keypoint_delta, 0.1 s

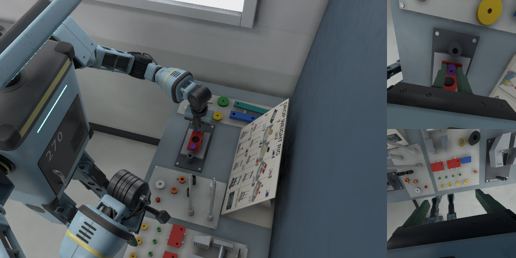R -143 870 307, 0 100 0, -22 0 -98, 110. L 28 1123 803, 0 100 0, 95 0 -32, 24. Base. Camera 1182, 0 81 58, 100 -1 0

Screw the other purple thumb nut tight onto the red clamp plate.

R500500500 L500500500482500490519500510 B500500500
